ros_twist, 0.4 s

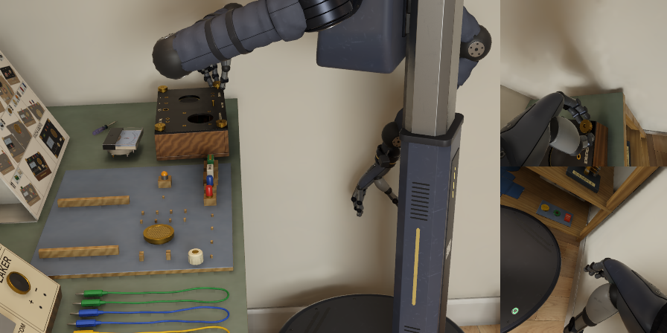R 70 -265 533, -33 -3 -94, 94 7 -33, 96, tips 15 -12 123, 21 106 124, 4 106 125, -13 107 122, -28 104 102. L 466 -105 913, 0 0 -100, -87 48 0, 24, tips 15 -27 124, 25 -66 125, 5 -67 125, -10 -42 56, -22 -42 51. Base. Camera -462 1712 1658, 38 -82 -44, -91 -41 -4

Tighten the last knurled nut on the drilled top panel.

right_twist: {linear: {x: 0.000, y: 0.000, z: 0.000}, angular: {x: 0.00, y: 0.00, z: 0.00}}
right_gripper: {position: 0.096}
right_thumb: {thumb_x: 0.000, thumb_y: 0.000, thumb_z: 0.000}
right_index: {index_x: 0.000, index_y: 0.000, index_z: 0.000}
right_middle: {middle_x: 0.000, middle_y: 0.000, middle_z: 0.000}
right_ring: {ring_x: 0.000, ring_y: 0.000, ring_z: 0.000}
right_little: {little_x: 0.000, little_y: 0.000, little_z: 0.000}
left_twist: {linear: {x: -0.003, y: 0.002, z: 0.001}, angular: {x: 0.00, y: 0.00, z: 0.00}}
left_gripper: {position: 0.031}
left_thumb: {thumb_x: 0.000, thumb_y: 0.000, thumb_z: 0.000}
left_index: {index_x: -0.003, index_y: -0.002, index_z: 0.000}
left_middle: {middle_x: 0.003, middle_y: -0.001, middle_z: 0.000}
left_ring: {ring_x: 0.000, ring_y: 0.003, ring_z: 0.015}
left_little: {little_x: 0.001, little_y: 0.002, little_z: 0.010}
cmd_vel: {linear: {x: 0.000, y: 0.000}, angular: {z: 0.000}}
